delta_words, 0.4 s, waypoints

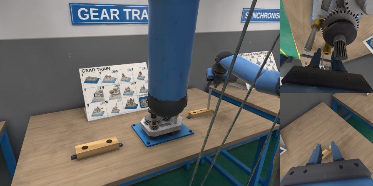R 392 316 958, 7 77 63, 99 0 -11, 33. L 177 322 810, 45 83 33, -58 -1 82, 35. Base. Camera 493, 0 35 94, 100 1 0

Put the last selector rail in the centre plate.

R down 20 away 6 tipaway 1 close 33 L left 17 up 57 near 13 tipaway 2 tipleft 1 open 40
